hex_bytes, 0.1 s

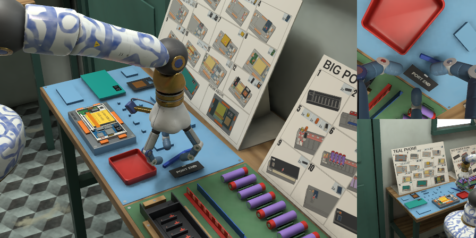R -21 675 907, -1 100 1, 75 0 66, 46, tips 0 -31 133, 27 15 133, -27 16 133. Base. Camera 717, 0 53 85, 100 0 0

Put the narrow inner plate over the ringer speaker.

7AB82185C7F97FD8FBAD1800800800800800800800800800800800800
